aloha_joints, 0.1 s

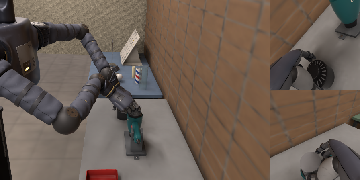R joints 56 4 -82 94 4 -90 136, 552 119 165, 41 50 -76, 77 -63 0, 34, tips 16 12 124, 16 78 125, 7 45 63, -10 43 56, -22 42 51. L joints 79 69 -120 109 26 -32 72, 484 331 45, 0 0 -100, -99 15 0, 94, tips 15 7 124, 23 -101 125, 6 -101 125, -10 -40 66, -21 -39 60. Torso joints 740. Camera 612 -1001 735, -5 92 -39, 100 8 5
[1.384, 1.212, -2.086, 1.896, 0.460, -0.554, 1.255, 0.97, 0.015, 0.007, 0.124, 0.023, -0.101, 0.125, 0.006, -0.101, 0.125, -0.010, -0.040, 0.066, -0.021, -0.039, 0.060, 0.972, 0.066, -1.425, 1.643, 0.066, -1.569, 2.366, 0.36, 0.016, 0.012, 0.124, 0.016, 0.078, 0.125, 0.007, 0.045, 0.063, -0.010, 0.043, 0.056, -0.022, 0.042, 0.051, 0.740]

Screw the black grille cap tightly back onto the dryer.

[1.388, 1.209, -2.089, 1.889, 0.470, -0.549, 1.247, 0.98, 0.016, 0.008, 0.125, 0.023, -0.102, 0.125, 0.006, -0.102, 0.125, -0.010, -0.040, 0.066, -0.021, -0.039, 0.059, 0.969, 0.064, -1.429, 1.632, 0.070, -1.564, 2.364, 0.20, 0.016, 0.038, 0.119, 0.018, 0.051, 0.119, 0.007, 0.045, 0.063, -0.010, 0.042, 0.056, -0.021, 0.042, 0.051, 0.739]
